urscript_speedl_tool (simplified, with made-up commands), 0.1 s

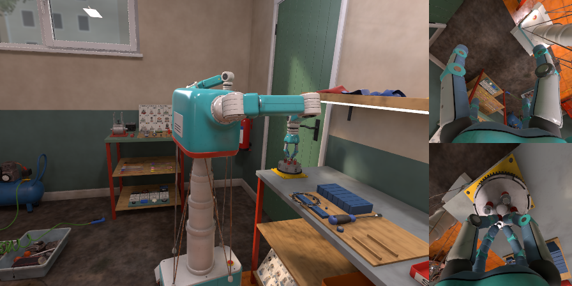R 438 369 1236, 0 100 0, 44 0 -90, 15, tips 0 -14 123, 14 0 122, 0 15 122, -13 0 122. L 89 152 1601, 0 100 0, 36 0 -93, 126, tips 0 73 123, 73 0 123, 0 -73 123, -73 0 123. Base. Camera 482, 1 24 97, 100 -3 0

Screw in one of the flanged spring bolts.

right: speedl(in_tool([0.034, -0.008, 0.003, -0.01, 0.00, -1.93]), a=5)
right: rq_move(238)
right: set_thumb([0.000, -0.014, 0.010])
right: set_index([0.016, 0.000, 0.013])
right: set_middle([0.000, 0.004, 0.013])
right: set_ring([-0.017, 0.000, 0.014])
left: speedl(in_tool([0.000, 0.000, 0.000, 0.00, 0.00, 0.00]), a=5)
left: rq_move(0)
left: set_thumb([0.000, 0.000, 0.000])
left: set_index([0.000, 0.000, 0.000])
left: set_middle([0.000, 0.000, 0.000])
left: set_ring([0.000, 0.000, 0.000])
set_base([0.000, 0.000, 0.00])
